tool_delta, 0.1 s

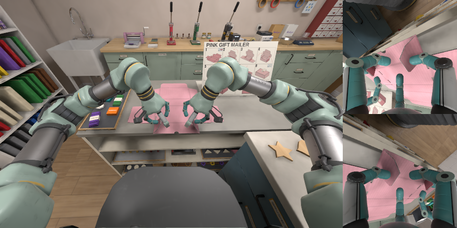R 81 387 339, -34 94 0, -94 -34 -1, 44, tips 0 -30 134, 26 15 133, -26 15 133. L -35 387 337, 34 94 0, -94 34 -1, 44, tips 0 31 135, 26 -15 132, -26 -15 132. Base. Head 0 45. Camera 1293, 0 71 70, 100 0 0

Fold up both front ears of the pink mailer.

R500508514490500500502t500498501i500500500m500500500 L501492514510500500502t500502501i500500500m500500500 B500500500
